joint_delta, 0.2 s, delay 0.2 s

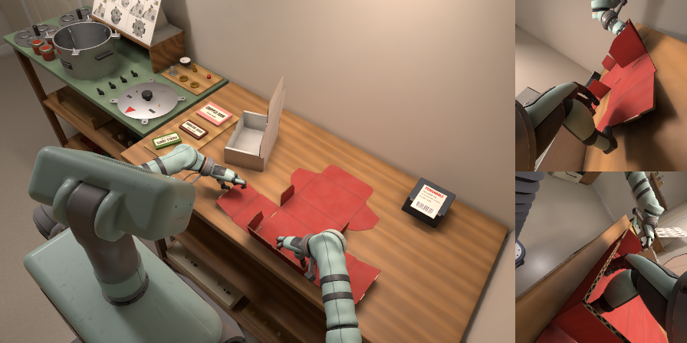R joints 36 26 -38 90 88 -81 -30, 444 -41 14, 14 2 -99, -5 100 1, 77, tips 14 -6 104, 17 83 105, 3 84 105. L joints 21 41 -17 82 114 -58 -60, 512 241 31, 33 -31 -89, -37 82 -43, 28, tips 12 -10 91, 13 -66 91, 5 -37 62. Torso joints 324. Base. Camera -64 -301 1005, 52 41 -75, 65 -76 4

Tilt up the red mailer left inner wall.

R500495495487490502495499t499501500i501502500 L478460550527573505453495t504495498i500500500m500500501 B500500500
